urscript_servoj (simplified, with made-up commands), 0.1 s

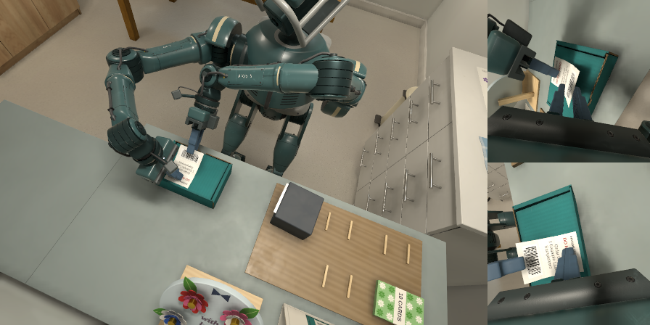R joints 96 39 -81 80 114 -94 -43, 503 -149 81, -14 37 -92, 99 1 -15, 0. L joints 132 -14 -107 96 85 -74 21, 417 -143 105, 71 -1 -71, -71 0 -71, 16. Torso joints 260. Base. Camera 741 75 741, -47 -9 -88, -37 93 10
right: servoj([1.6705, 0.6755, -1.4181, 1.4023, 1.9894, -1.6357, -0.7559])
right: rq_move(255)
left: servoj([2.3079, -0.2489, -1.8609, 1.6729, 1.4894, -1.2950, 0.3681])
left: rq_move(218)
set_torso([0.260])
set_base([0.000, 0.000, 0.0000])

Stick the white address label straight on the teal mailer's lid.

right: servoj([1.6634, 0.6740, -1.4238, 1.3996, 1.9844, -1.6326, -0.7582])
right: rq_move(252)
left: servoj([2.3370, -0.2584, -1.8141, 1.7352, 1.5083, -1.3336, 0.4310])
